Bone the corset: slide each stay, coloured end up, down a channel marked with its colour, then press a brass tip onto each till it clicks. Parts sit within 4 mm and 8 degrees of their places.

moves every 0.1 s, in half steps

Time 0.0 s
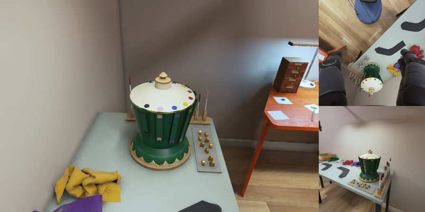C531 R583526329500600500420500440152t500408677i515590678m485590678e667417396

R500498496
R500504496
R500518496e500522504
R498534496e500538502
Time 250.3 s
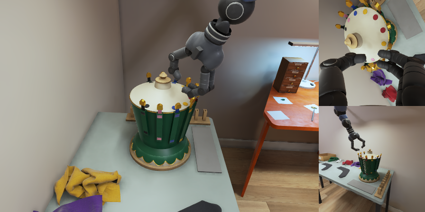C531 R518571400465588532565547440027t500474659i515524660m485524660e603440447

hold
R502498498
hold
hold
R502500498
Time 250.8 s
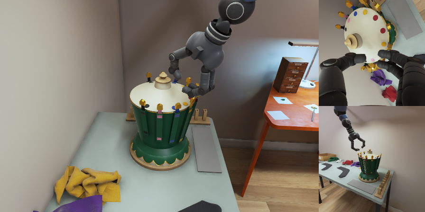C531 R518571401465588532565547440027t500474659i515524660m485524660e604440447

R510504506
R515512517500502498500
R515522521e505514518
R511530519
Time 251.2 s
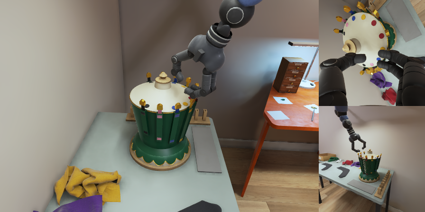C531 R521575405466588532565547440027t500474659i515524660m485524660e605442449

R506528510
R500522502
R498516498
R500512498
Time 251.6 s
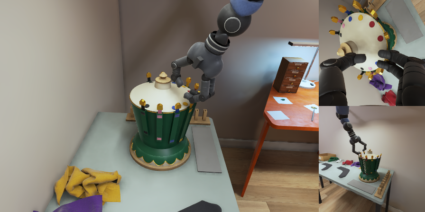C531 R521580406466589532565547440027t500474659i515524660m485524660e603445451

R500510498
R500514500
R498516500
R496518502i500503502
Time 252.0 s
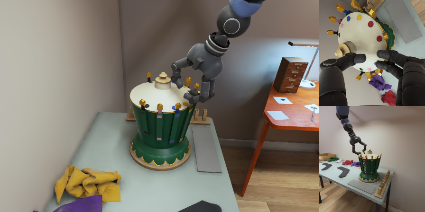C531 R521581406467589531565546439024t500474659i515521658m485521658e603446452

R496522502m500504503
R496524502i500506504
Rm500505504
Ri500507505m500507505
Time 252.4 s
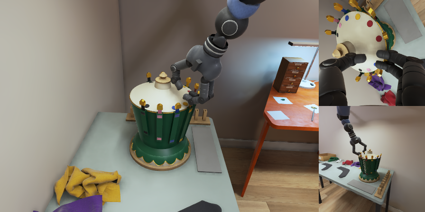C531 R521582406467590530566545439022t500475659i515520658m485520657e602448453

Ri500508505m500508505
Ri500509505m500509506
R498516502i500509505m500509506
R498514502i500510505m500510506
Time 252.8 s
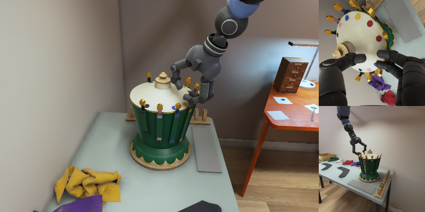C531 R521582406467590530566544439023t500475659i515521659m485521658e602448453

R500506500i500510505m500510506
R500498500
R502492498i500509504m500509505e499488488
R504484494
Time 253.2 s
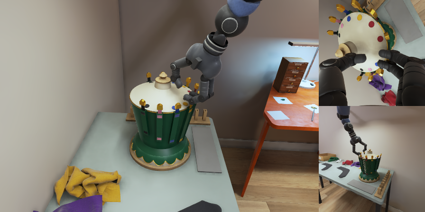C531 R520580406467589531565545439030t500475659i515527663m485527663e603446452

R506472490i500505502
R503460486502496500500i500501500m500501500
R489450479502482492500i500495497m500495497
R471446471505462482500i500494497m500493496
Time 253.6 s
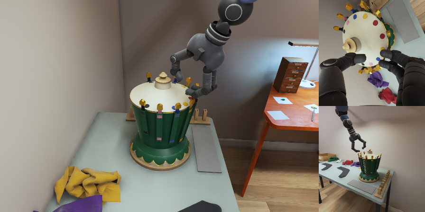C531 R520572403467590529572544446031t500474659i515528662m485528663e606442450

R458456464505442474500i500494497e503486488
R448470461503428470500m500497498e495494488
R446478461501422470500
R446482461501420474500
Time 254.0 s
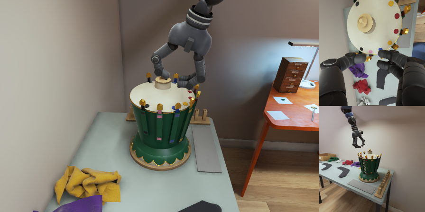C531 R509567396475596517596526491026t500475659i515524660m485524660e605439447

R446486461499418478500
R446490461497418480500e473510481
R446498461493418482500e469512476
R444504459491416486500e463516474
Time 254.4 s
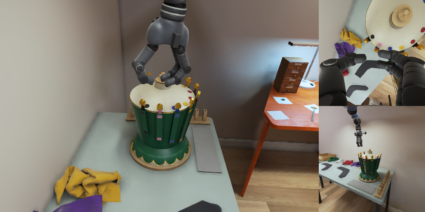C531 R498566388485599501587513547026t500475659i515524660m485524660e599440442

R444512461490418490500
R448520467490424494500
R457530474492440498500
R469534482494462500500
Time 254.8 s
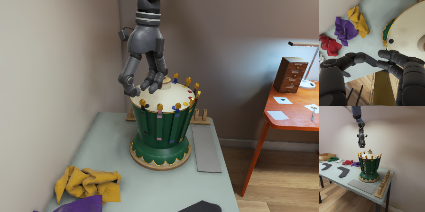C531 R488571381493599490556513582026t500475659i515524660m485524660e590445435

R484530489496482500500
R496522496498494500500
R500510498500498502500
hold
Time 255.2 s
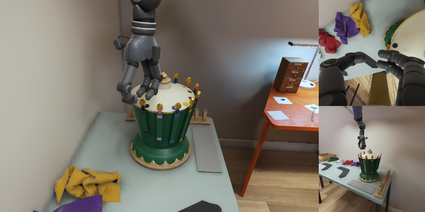C531 R486575381493599488551514585026t500475659i515524660m485524660e587448435

hold
hold
hold
hold
R490506504
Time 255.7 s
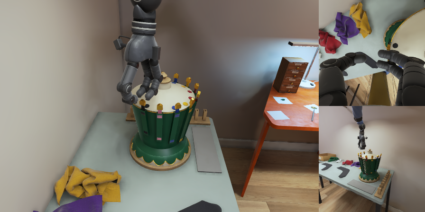C531 R486575381493599488551514585026t500475659i515524660m485524660e587448435

R479514511
R477524513
R483530511
R494528508
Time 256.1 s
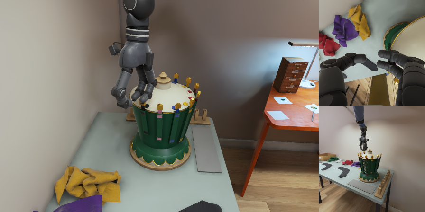C531 R482580384493599488551514585026t500475659i515524660m485524660e584452435

R500522502
R504514498
R504512498
R502510500
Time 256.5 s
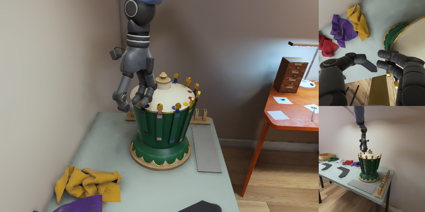C531 R482584385493599488551514585025t500475659i515523659m485523659e584454436

R502514500
R502518498
R502520498i500502502m500502502
R502522498i500503503
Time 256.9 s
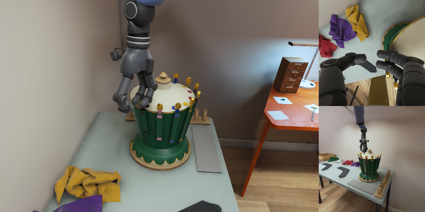C531 R482584385493599490551512585024t500475659i515521658m485521658e583454435

R502526498i500504503m500503503
Ri500505504m500504503
Rm500505504
Ri500506504
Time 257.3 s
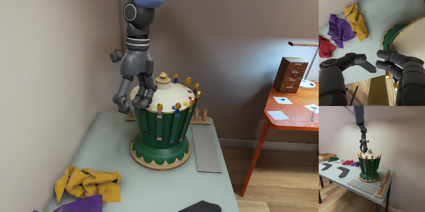C531 R482585385494599490551511585024t500475659i515521659m485521658e582455434

Rm500506504
R502516496i500507504m500506504
R502508496m500507505
R500498494i500507504
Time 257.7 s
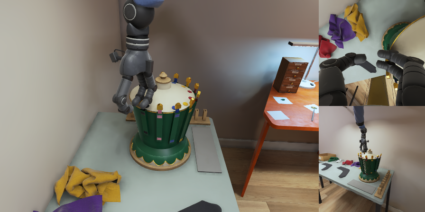C531 R482585385494599490551512585026t500475659i515523660m485523660e582455434

R500492494
R500484494i500505502m500505503
R500472492i500503501m500503501
R498456490t500497500i500504499m500504499e508480492
